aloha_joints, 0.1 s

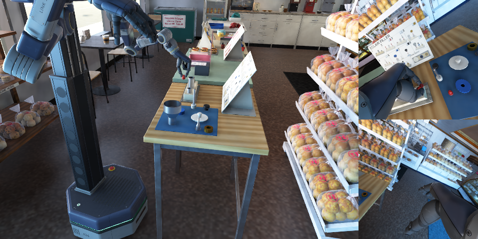R joints 66 77 -33 94 76 -97 12, 492 -360 1322, 17 21 -96, 98 8 19, 96, tips 15 -12 123, 21 106 124, 4 106 125, -13 107 122, -28 104 102. L joints 95 42 -97 119 26 -74 40, 426 300 1003, 4 -11 -99, -95 -32 0, 2, tips 16 -34 124, 16 -58 126, 7 -44 68, -10 -41 60, -22 -41 54. Torso joints 709. Base. Camera 849 -998 1460, -28 83 -48, 94 34 2
[1.665, 0.726, -1.693, 2.076, 0.447, -1.287, 0.704, 0.02, 0.016, -0.034, 0.124, 0.016, -0.058, 0.126, 0.007, -0.044, 0.068, -0.010, -0.041, 0.060, -0.022, -0.041, 0.054, 1.147, 1.348, -0.582, 1.634, 1.328, -1.689, 0.213, 1.00, 0.015, -0.012, 0.123, 0.021, 0.106, 0.124, 0.004, 0.106, 0.125, -0.013, 0.107, 0.122, -0.028, 0.104, 0.102, 0.709, 0.000, 0.000, 0.000]

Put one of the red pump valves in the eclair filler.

[1.676, 0.687, -1.635, 2.054, 0.406, -1.317, 0.789, 0.00, 0.016, -0.039, 0.123, 0.017, -0.053, 0.125, 0.007, -0.044, 0.068, -0.010, -0.041, 0.060, -0.021, -0.041, 0.054, 1.147, 1.348, -0.582, 1.634, 1.329, -1.689, 0.213, 1.00, 0.015, -0.012, 0.123, 0.021, 0.106, 0.124, 0.004, 0.106, 0.125, -0.013, 0.107, 0.122, -0.028, 0.104, 0.102, 0.709, 0.000, 0.000, 0.000]
